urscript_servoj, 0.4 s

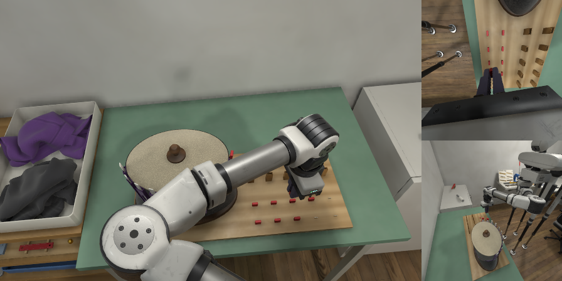R joints -65 99 89 130 84 85 14, 611 2 176, 3 2 -100, 98 19 3, 6. Torso joints 689. Base. Camera 258 189 868, 61 0 -79, -7 -100 -6
servoj([-1.1365, 1.7323, 1.5560, 2.2761, 1.4726, 1.4858, 0.2394])
rq_move(240)
set_torso([0.689])
set_base([0.000, 0.000, 0.0000])

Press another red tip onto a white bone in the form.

servoj([-1.3098, 1.8176, 1.3900, 2.2059, 1.3270, 1.5790, 0.3086])
rq_move(254)
set_base([0.000, 0.000, 0.0001])
